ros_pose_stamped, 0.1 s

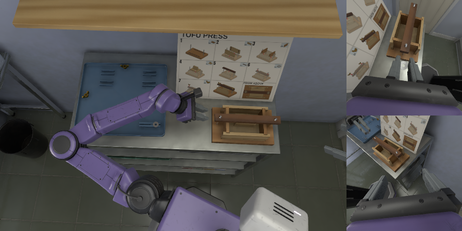R 506 -238 208, 22 73 -64, 96 -29 0, 94. L 416 199 139, 32 -64 -70, -89 -45 1, 23. Base. Camera 64 145 1048, 31 16 -94, 44 -90 -1
right_pose: {position: {x: 0.5064, y: -0.2380, z: 0.2080}, orientation: {x: -0.730, y: -0.538, z: -0.339, w: 0.251}}
right_gripper: {position: 0.0940}
left_pose: {position: {x: 0.4162, y: 0.1990, z: 0.1389}, orientation: {x: 0.787, y: -0.483, z: 0.326, w: 0.204}}
left_gripper: {position: 0.0227}
base: {forward: 0.0000, left: 0.0000, turn_left: 0.000}

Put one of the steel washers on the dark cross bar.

right_pose: {position: {x: 0.5063, y: -0.2381, z: 0.2080}, orientation: {x: -0.729, y: -0.538, z: -0.339, w: 0.252}}
left_pose: {position: {x: 0.4384, y: 0.1541, z: 0.1498}, orientation: {x: 0.790, y: -0.478, z: 0.330, w: 0.197}}
left_gripper: {position: 0.0000}
